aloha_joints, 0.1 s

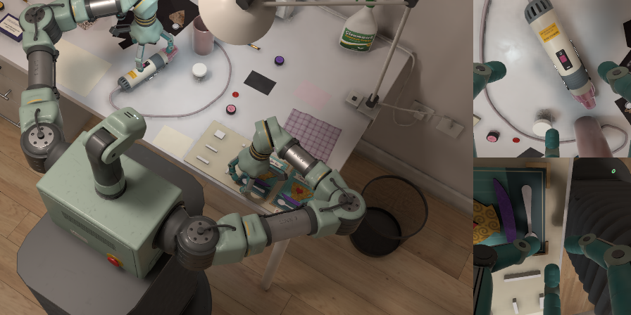R joints 82 46 -91 122 -116 101 72, 362 -168 43, -21 11 -97, -85 46 24, 30, tips 0 -23 146, 20 12 147, -20 11 146. L joints 90 46 -81 94 -132 123 81, 524 275 138, 0 0 -100, 26 97 0, 105, tips 0 61 147, 53 -30 147, -53 -30 146. Torso joints 255. Base. Camera -383 -464 1678, 43 19 -88, 53 -85 8
[1.565, 0.806, -1.408, 1.647, -2.304, 2.139, 1.412, 0.74, 0.000, 0.061, 0.147, 0.053, -0.030, 0.147, -0.053, -0.030, 0.146, 1.430, 0.800, -1.581, 2.127, -2.027, 1.770, 1.259, 0.21, 0.000, -0.023, 0.146, 0.020, 0.012, 0.147, -0.020, 0.011, 0.146, 0.255, 0.000, 0.000, 0.000]

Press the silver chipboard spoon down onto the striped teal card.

[1.565, 0.805, -1.408, 1.646, -2.304, 2.139, 1.411, 0.74, 0.000, 0.061, 0.147, 0.052, -0.030, 0.147, -0.052, -0.030, 0.146, 1.422, 0.800, -1.585, 2.125, -2.034, 1.763, 1.261, 0.21, 0.000, -0.023, 0.146, 0.020, 0.012, 0.147, -0.019, 0.012, 0.146, 0.255, 0.000, 0.000, 0.000]
